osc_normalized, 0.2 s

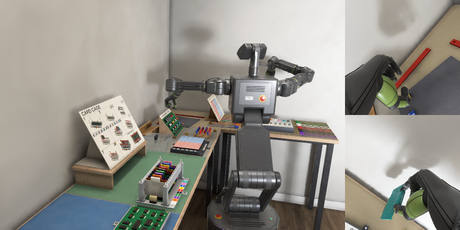R 570 -247 313, 0 1 -100, 99 -15 0, 21, tips 15 21 124, 15 69 125, 7 45 63, -10 43 56, -22 42 51. L 439 557 103, 3 -2 -100, -55 -84 0, 19, tips 16 -23 106, 17 -70 108, 6 -43 74, -10 -40 66, -21 -39 60. Base. Camera -1972 461 702, 97 3 -26, 4 -100 2

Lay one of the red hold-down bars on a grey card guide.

[0.000, 0.000, 0.000, 0.000, 0.000, 0.000, 0.89, 0.000, 0.000, 0.000, 0.000, 0.000, 0.000, 0.000, 0.000, 0.000, 0.000, 0.000, 0.000, 0.000, 0.000, 0.000, 0.072, 0.196, -0.220, 0.010, 0.027, 0.234, 0.61, 0.000, 0.000, 0.000, 0.000, 0.000, 0.000, 0.000, 0.000, 0.000, 0.000, 0.000, 0.000, 0.000, 0.000, 0.000, 0.000, 0.000, 0.000]
